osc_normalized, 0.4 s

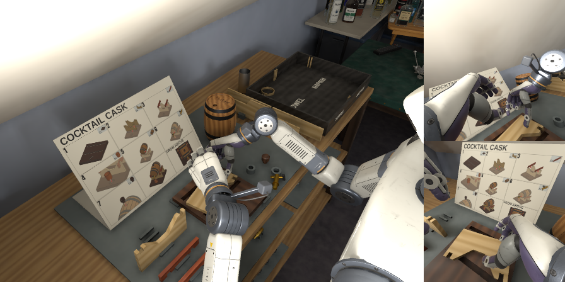R 565 -110 903, -9 55 -83, 98 18 1, 44, tips 15 6 124, 15 87 125, 6 43 74, -10 40 67, -21 39 59. L 511 -41 1019, 46 -59 -67, -73 19 -66, 36, tips 15 -21 125, 21 -72 126, 4 -72 125, -12 -73 122, -27 -75 109. Camera 118 442 1653, 48 -58 -66, -77 -63 0

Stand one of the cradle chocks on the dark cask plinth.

[0.014, 0.024, -0.010, 0.002, 0.008, 0.003, 0.08, 0.000, 0.000, 0.000, 0.000, 0.000, 0.000, 0.000, 0.000, 0.000, 0.000, 0.000, 0.000, 0.000, 0.000, 0.000, 0.000, 0.000, 0.000, 0.000, 0.000, 0.000, 0.24, 0.000, 0.000, 0.000, 0.000, 0.000, 0.000, 0.000, 0.000, 0.000, 0.000, 0.000, 0.000, 0.000, 0.000, 0.000]
